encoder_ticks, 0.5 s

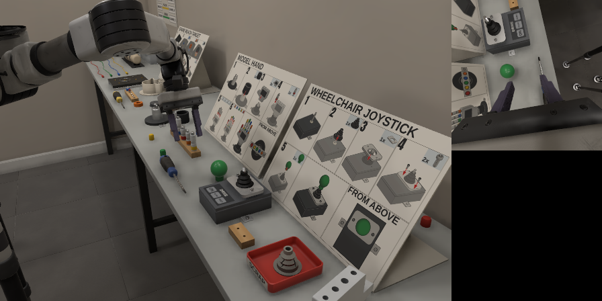R joints 64 110 -101 124 90 -95 -22, 619 -128 133, -8 -45 -89, -99 17 0, 54. Torso joints 654. Base. Camera 172 -988 541, 50 75 -43, 82 -57 -4
2777,3298,894,3463,3075,969,1794,54,654,0,0,2048

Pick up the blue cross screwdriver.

2443,3295,794,3430,3171,830,2065,54,654,0,0,2048
